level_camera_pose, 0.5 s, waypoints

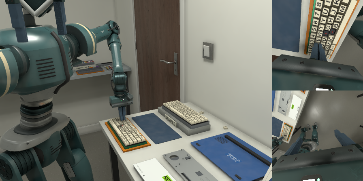R -205 48 573, 0 100 0, -41 0 -91, 110. L -104 552 1211, -1 100 0, -93 -1 -36, 3. Base. Camera 599, -2 32 95, 100 6 0
R449512393500600500459500409110 L474638553499600500407499464003 B500500500

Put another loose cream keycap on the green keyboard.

L480630554502600501411502454028
